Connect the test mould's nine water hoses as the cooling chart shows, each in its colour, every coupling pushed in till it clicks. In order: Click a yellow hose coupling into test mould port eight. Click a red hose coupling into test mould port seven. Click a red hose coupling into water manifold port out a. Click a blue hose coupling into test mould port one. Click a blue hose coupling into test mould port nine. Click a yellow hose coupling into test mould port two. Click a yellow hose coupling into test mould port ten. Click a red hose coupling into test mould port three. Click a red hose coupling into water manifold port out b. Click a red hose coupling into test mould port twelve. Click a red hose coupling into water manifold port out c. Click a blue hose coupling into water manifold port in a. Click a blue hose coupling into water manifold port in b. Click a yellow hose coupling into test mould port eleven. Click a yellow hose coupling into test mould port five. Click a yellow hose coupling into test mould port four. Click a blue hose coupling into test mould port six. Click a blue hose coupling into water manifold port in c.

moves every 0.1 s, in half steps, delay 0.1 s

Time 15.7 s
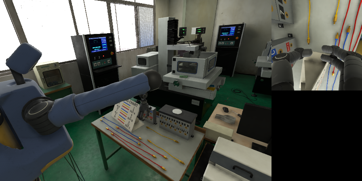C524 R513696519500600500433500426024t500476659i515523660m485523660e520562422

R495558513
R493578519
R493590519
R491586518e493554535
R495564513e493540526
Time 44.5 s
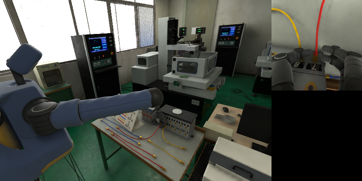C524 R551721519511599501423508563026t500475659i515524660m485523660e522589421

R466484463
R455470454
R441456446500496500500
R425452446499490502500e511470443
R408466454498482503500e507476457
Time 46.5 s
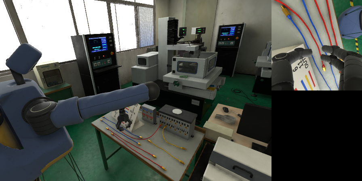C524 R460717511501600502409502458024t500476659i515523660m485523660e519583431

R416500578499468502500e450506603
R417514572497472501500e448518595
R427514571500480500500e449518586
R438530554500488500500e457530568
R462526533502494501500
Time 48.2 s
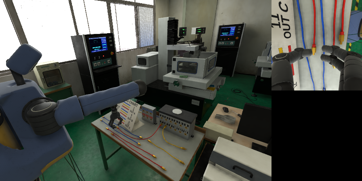C524 R438727533500600500423500436024t500476659i515523660m485523660e502590463

R509532496
R501522498
R497510501
hold
hold
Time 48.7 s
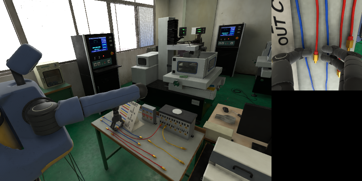C524 R441734533500600500423500436024t500476659i515523660m485523660e502596462

Rt500504500i500496500m500496500
Ri500495500m500495500
Rt500504500i500495500
Rt500503500i500495500m500495500
Rt500503500i500495500m500495500
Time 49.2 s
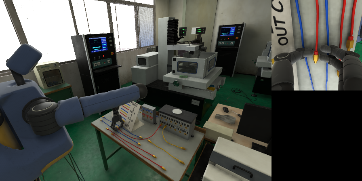C524 R441734533500600500423500436016t500480659i515518660m485518660e502596462

Rt500503500i500495500
Rt500504500i500495500m500495500
Rt500499500i500495500m500501500
Ri500495500m500501500
Ri500495500
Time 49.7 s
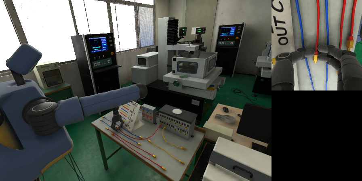C524 R441734533500600500423500436008t500482659i515511660m485515660e502596462

Rt500504498i500499499m500496499
Rt500505498i500499499
R498496499
R498486499t500504499i500499499m500496499
R497472501t500505498i500498498m500496498
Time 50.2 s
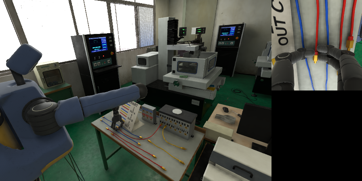C524 R441734533500600500423500436006t500483659i515509660m485514660e502596462

R497450501500502500500m500495498
R501432498496506502500t500506497i500497498
R512416488494514506500m500494498e518448474
R528410477493522512500i500496498m500494497e531448449
R550422460490528517500t500507496m500493497e545468422
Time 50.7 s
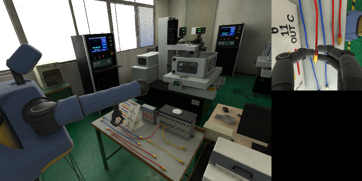C524 R443718531497600498419496442005t500484659i515509659m485514661e505587458

R569448443489532519500t500508496i500495498e556488398
R581472434489536522500m500492497e557502385
R584492429490538524500t500509495i500495497
R582496430492540525500i500494497m500491496
R581498432493540526500t500510494
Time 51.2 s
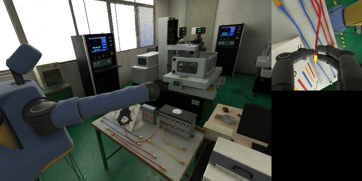C524 R462709516477597494408476470004t500484659i515508660m485514660e519583431

R578500432495540527500
R574500435498540527500t500511493i500494496m500490495e529526370
R576500436499540525500t500510494i500494497m500491496
R579498442502540524500t500512493i500493496m500490495
R585500460503540525500m500489495
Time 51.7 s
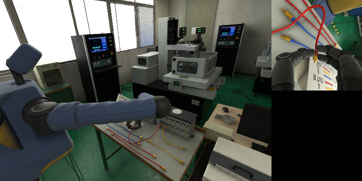C524 R482709499454589505412454505004t500484659i515507660m485513660e527591396

R589500484505540526500t500513492i500492495m500488495
R586500519508540526500t500514492
R577500554512540523500t500514491i500492495m500488495
R567500575513538522500t500515491i500491495m500487494e495544497
R555502587514538520500t500515490e497548510
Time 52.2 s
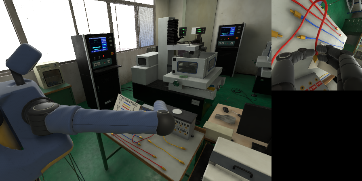C524 R504709503440575529432434530003t500484660i515507659m485513660e528601377

R540504596513536517500
R523506602514534515500t500516489i500490494m500486493
R503510607513528513500
R489514608511522509500
R476516609507514504500
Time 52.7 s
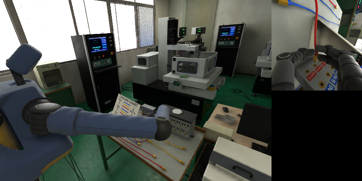C524 R513711529441561553453421539002t500484660i515506659m485513660e526614383

R468518607
R460524590e485528580
R457530568e485526563
R463526543
R473516526
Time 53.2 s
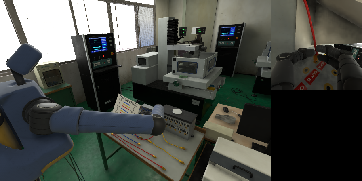C524 R505718551442560556456420540002t500484660i515506659m485513660e522623401

R486504512
Rt500513492i500493496m500488495
Rt500510494i500496497m500491497
Rt500509495i500497498m500492497
hold
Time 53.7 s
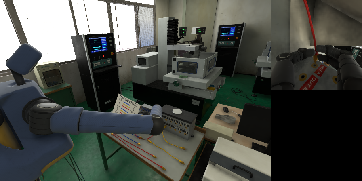C524 R503720554443560556455420540003t500484660i515506660m485513660e521625404

hold
R500498500502500497500
R503498502506502494500
R505498503506502494500
R502500504506502494500
R500500507505502496500
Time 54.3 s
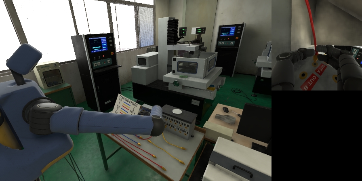C524 R504720554445560558453420538003t500484660i515507660m485513660e521626403

R500498504
R501496505
hold
R501498505
R503496507
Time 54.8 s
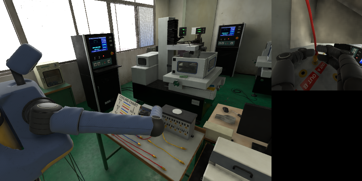C524 R505720556447559560452420537003t500484660i515507660m485513660e521626403

R505496508
R507498509
R507498511501500498500t500511493i500494496m500491496
R507496511t500512492i500493495m500489495
R507496511t500514492i500492495m500488495
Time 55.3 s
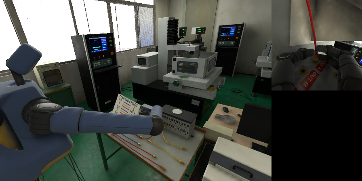C524 R506721558447559560452420536003t500484660i515507660m485513660e521626405

R511496513t500515490i500491494m500487494
R512496514t500516490i500490494m500486494
R513496517t500517489m500486493
R511496516i500490494
R515496518
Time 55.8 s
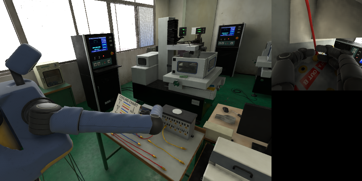C524 R508721559447559560452420536002t500484660i515506660m485513660e520627407

R515496521
R497496501
hold
hold
hold
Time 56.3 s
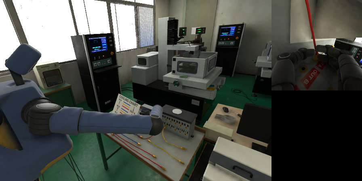C524 R508721559447559561452420536002t500485660i515506660m485514660e520627407

R498496503
hold
R496496502
R494494499
R493496496
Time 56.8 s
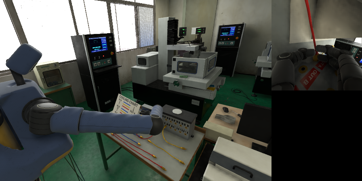C524 R508721559447559561452420536002t500485660i515506660m485513660e520627406

hold
hold
R492496498
hold
hold
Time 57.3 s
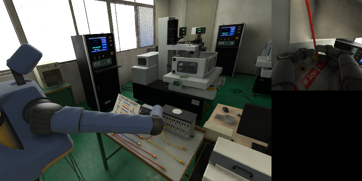C524 R507721559447559561452420536002t500485660i515506660m485513660e521627406

R497496498
hold
hold
hold
R498496499
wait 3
Rm500485493
Rt500514490i500493495m500488494
Rt500504494i500504498m500497497
Rt500494499i500514500m500507499
Rt500491500i500516501m500510500
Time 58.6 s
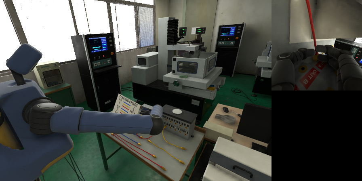C524 R508720559447559560452420536003t500484660i515507659m485513660e521627406

Rt500490501i500515501m500511501
R496498500t500495500i500507501m500506501
Rt500499499m500502500
hold
R494496494
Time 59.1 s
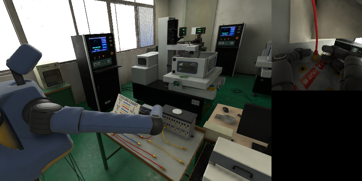C524 R508720559447559560452420536026t500475659i515524660m485523660e521627406

R488494481
R492484470
R505474461
R519462449
R528454433
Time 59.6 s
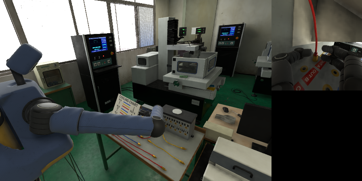C524 R507718553447560561452420536025t500475659i515523660m485523660e522625400

R530452422497504498500
R526456418493512496500
R519464425488524493500e509468415
R513472440481532489500
R507476453479538488500
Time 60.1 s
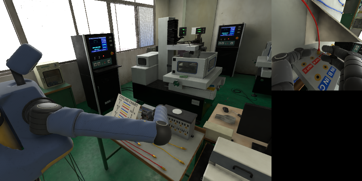C524 R515708534455564562453424545025t500475659i515523660m485523660e525617377

R504482458477540488500
R503484460475540492500
R499486462475538492500
R495492462474540493500
R488496465474540496500
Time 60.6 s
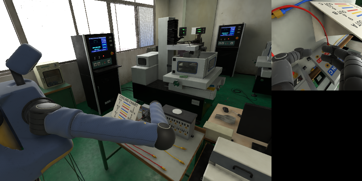C524 R518704522484580558468440573025t500475659i515523660m485523660e526611366

R485500467473540498500e506480529
R483504471473540498500
R479508473472540500500
R475514476471538501500
R472516476472538504500
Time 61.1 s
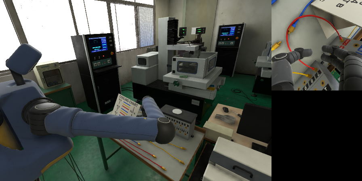C524 R515705513504591541498459591025t500476659i515523660m485523660e527607372

R471516478473540507500
R471518478473542510500e499498576
R468520479473540510500e499478579
R467524478474540512500e500462574
R466526475476540513500e498456569
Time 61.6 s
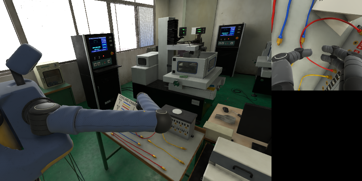C524 R509711506508598517534481592025t500476659i515523660m485523660e527605389

R465536469478534513500e498462555
R464544467484526511500e498486531
R472544474490516508500
R484536484
R491520495
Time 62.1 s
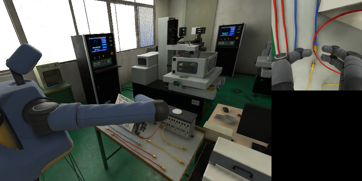C524 R501722498500600501559499581025t500476659i515523660m485523660e526599400

R494508499
hold
hold
hold
R498498499
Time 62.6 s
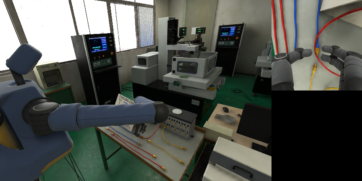C524 R500725498500600500559500581025t500476659i515523660m485523660e526601400

R503504499500498500500
R508510498500494500500
R508520498500492500500
R507528500501492498500
R503526499
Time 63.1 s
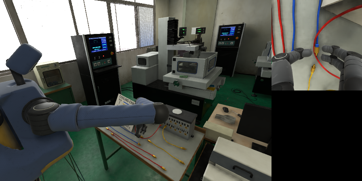C524 R502728497499600500556500583025t500476659i515523660m485523660e526602400

R500516500500496500500
R503506511500490500500
R510500522500480500500
R514498527501476498500
R516498528501474498500e496494530
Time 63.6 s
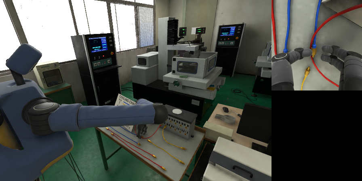C524 R504732500499600500546500589025t500475659i515523660m485523660e526605403

R517498526500476500500e496490530
R513496524500478500500
R503496511501490498500
R491498495501504498500
R485498493500508500500
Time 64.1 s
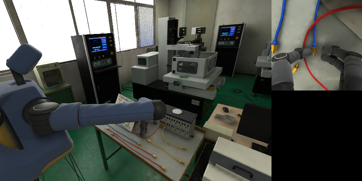C524 R507732505500600500532500595025t500475659i515523660m485523660e525603408

R481496500
R477496507
R479498508
R485502505
R492504502
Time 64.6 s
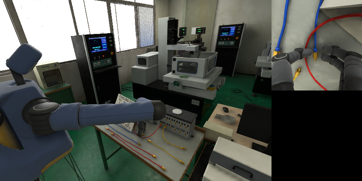C524 R503732506500600500534500594025t500475659i515523660m485523660e524604409

R495504501500498500500
R497502501
hold
hold
hold
R492496502
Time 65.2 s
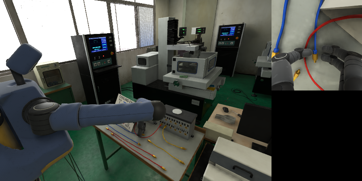C524 R503734506500600500534500594025t500475659i515523660m485523660e524604410

R489496503
hold
hold
hold
Rt500506500i500495500m500495500
hold
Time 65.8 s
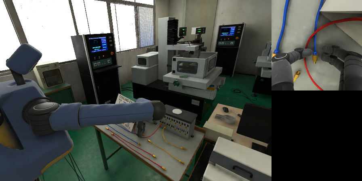C524 R502734507500600500534500594025t500476659i515523660m485523660e524605410

Ri500495500m500495500
Rt500503500i500495500m500495500
Rt500503500i500495500m500495500
Ri500495500m500495500
Rt500498500i500495500m500495500
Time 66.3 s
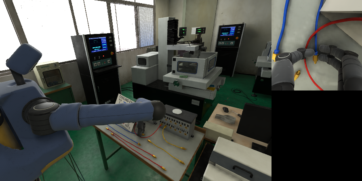C524 R502734507500600500534500594010t500483659i515515660m485515660e524605410

Ri500495500m500495500
Ri500495500m500501500
Ri500495500m500502500
Rt500504498i500499498m500498498
Rt500506498i500499499m500495499
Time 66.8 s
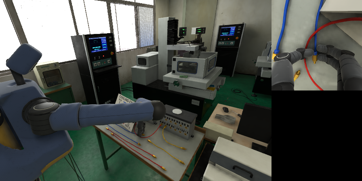C524 R502734507500600500534500594008t500480659i515508660m485513660e524605410

Ri500499499m500495499
Rm500495498
R497492501t500505498i500498499m500494497
R497482501t500506497i500498499
R497466501i500497499m500493497
